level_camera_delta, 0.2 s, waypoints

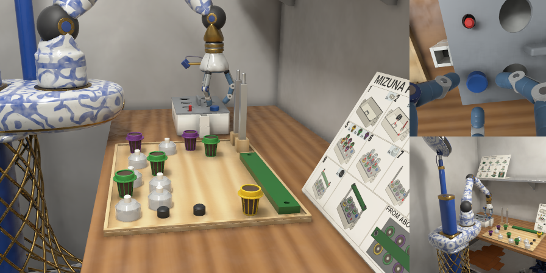R 32 281 1396, 2 100 1, 49 -2 87, 50, tips 0 -33 147, 29 17 147, -29 17 146. Base. Camera 394, 0 28 96, 100 0 0

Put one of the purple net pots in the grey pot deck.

R499488497500500500508t500496500i504502500m496502500
